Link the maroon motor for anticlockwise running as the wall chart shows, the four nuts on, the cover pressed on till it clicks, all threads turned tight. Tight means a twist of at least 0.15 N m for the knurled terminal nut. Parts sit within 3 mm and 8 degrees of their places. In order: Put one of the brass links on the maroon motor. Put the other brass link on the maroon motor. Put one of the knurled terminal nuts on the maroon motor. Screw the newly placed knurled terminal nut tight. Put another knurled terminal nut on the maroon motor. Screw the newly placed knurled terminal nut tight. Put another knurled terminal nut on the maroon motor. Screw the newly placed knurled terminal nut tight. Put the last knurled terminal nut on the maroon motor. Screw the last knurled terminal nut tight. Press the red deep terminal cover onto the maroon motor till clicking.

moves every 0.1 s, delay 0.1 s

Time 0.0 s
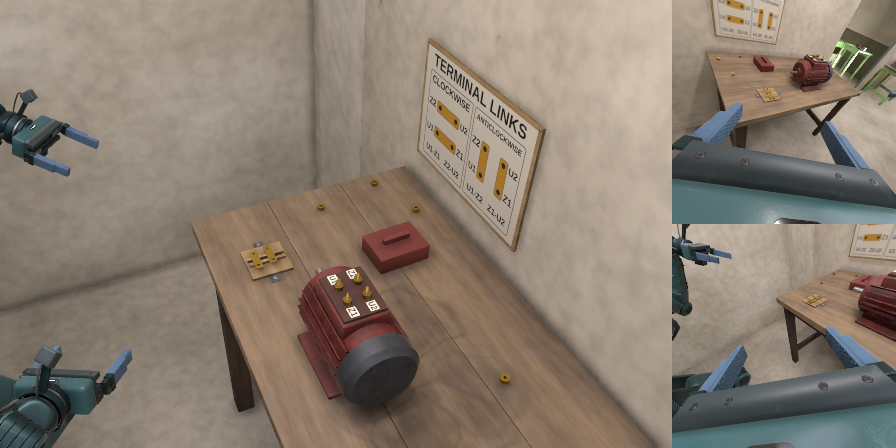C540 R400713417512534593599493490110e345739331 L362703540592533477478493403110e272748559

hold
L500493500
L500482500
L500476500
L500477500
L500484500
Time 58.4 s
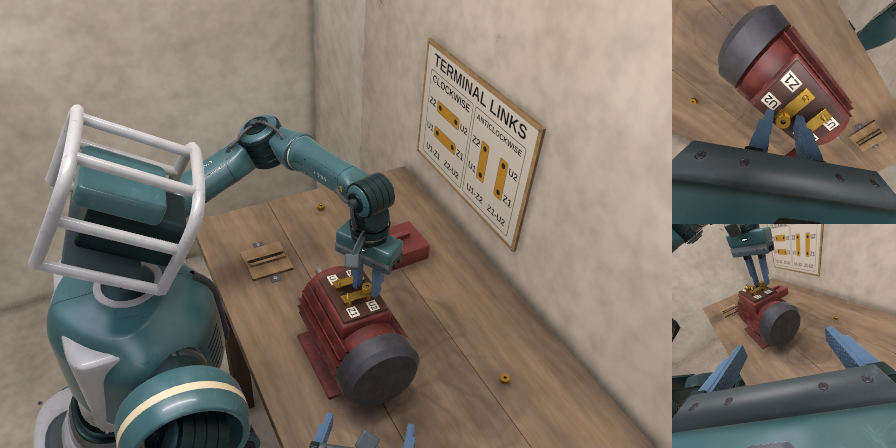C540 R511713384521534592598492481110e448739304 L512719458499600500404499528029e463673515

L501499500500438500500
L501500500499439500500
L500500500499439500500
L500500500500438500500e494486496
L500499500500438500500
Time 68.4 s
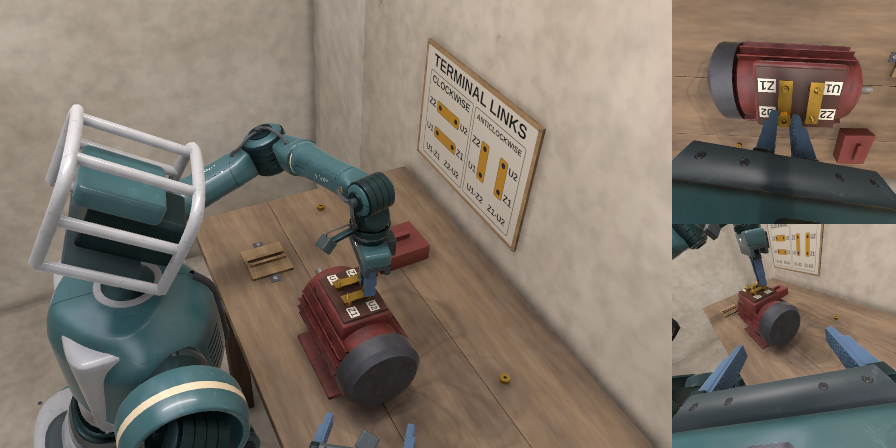C540 R511713384521534592598492481110e448739304 L512719458499600500480500598022e466679515

hold
hold
L500495501
L500482501
L499472507498495499533e492482502
L495473524494482498500e479485522
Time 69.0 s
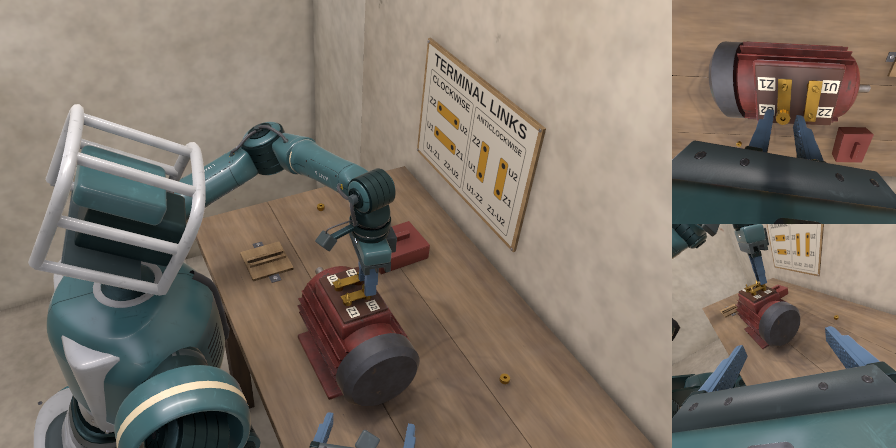C540 R511713384521534592598493481110e448739304 L512714458499600500479500598029e465676515

L491480543489469497500e466495542
L489488556486462496500e457506552
L488494560485458496500e450512552
L489501562485456496500e445516548
L489506562484455496500
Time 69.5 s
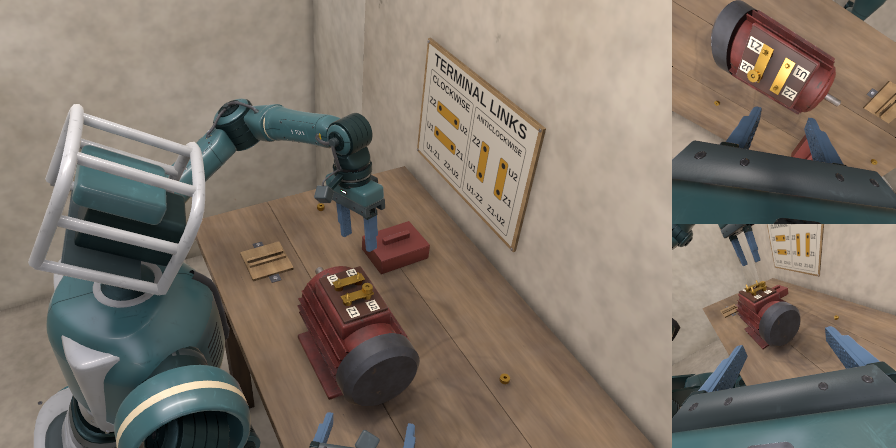C540 R511713384521534592598492481110e448739304 L507706483512598482428521565062e441678540

L490512562484455496500
L490518561485455496500
L490526560485456496500
L491530558485457496500
L491533558485457496500
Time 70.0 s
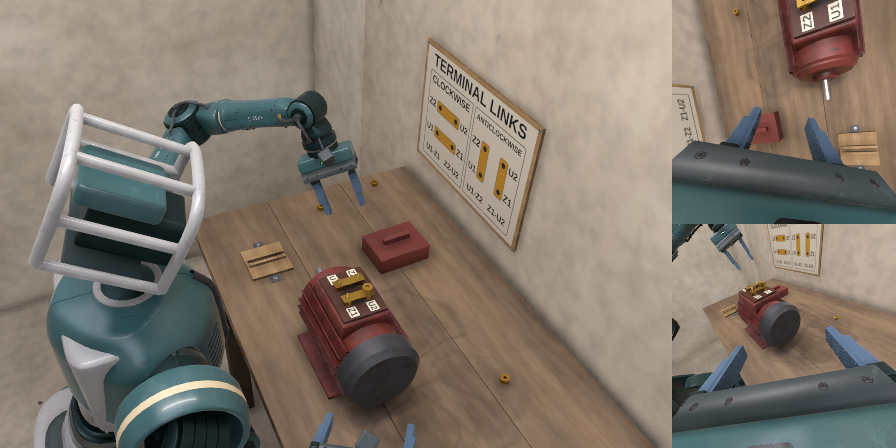C540 R511713384521534592598493481110e448739304 L502716514539589476408536485062e411692553

L491534557486457496500
L490534557486457496500
L489534558485457496500
L489534559485457495500
L488534559486457495500
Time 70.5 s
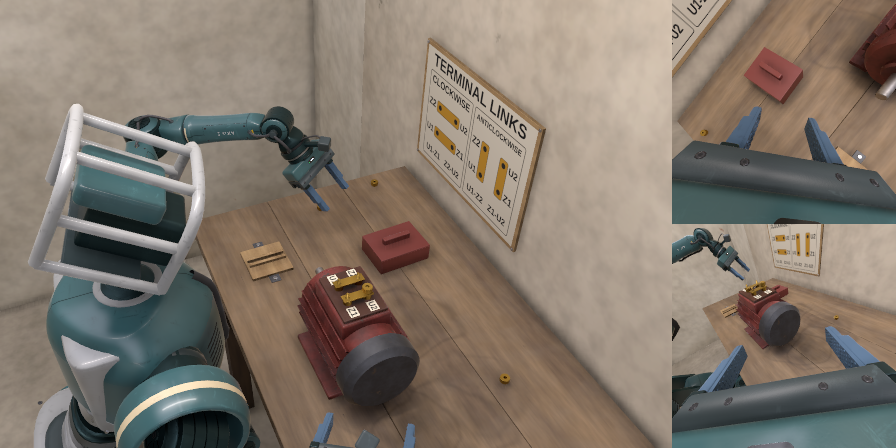C540 R511713384521534592598493481110e448739304 L498733544559580492451527417062e389700553

L487534559486456496500
L487534557486457496500
L488535552487460496500
L490534543489466496500
L494530525494481498500
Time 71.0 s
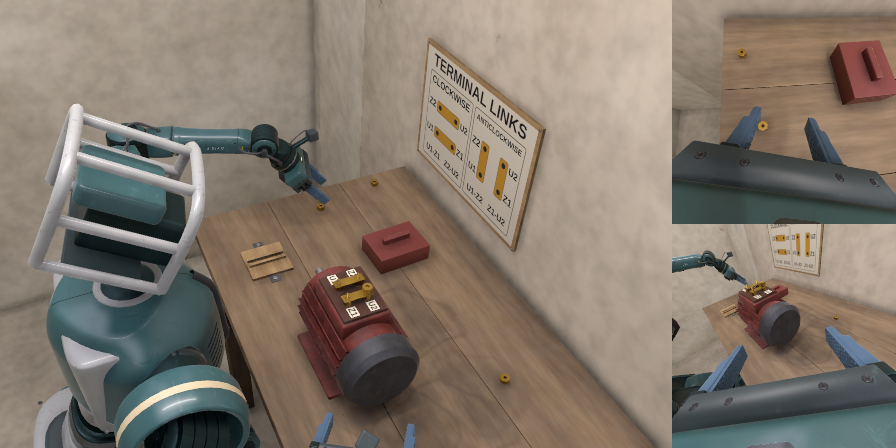C540 R511713384521534592598492481110e448739304 L492751573561577519525504403062e384703552

L498523510
L500512502500499500500
hold
hold
hold
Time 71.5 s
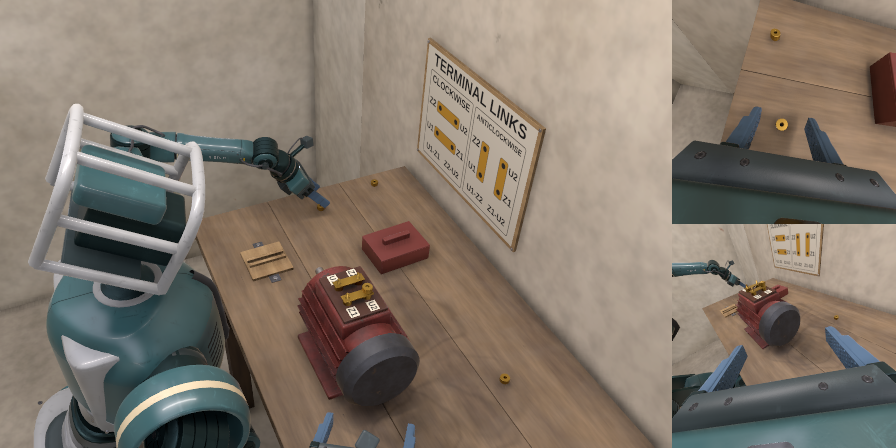C540 R511713384521534592598492481110e448739304 L491759578559577523535500406062e385703552

hold
hold
L501500500
L502500500
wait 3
L501507500500500500476
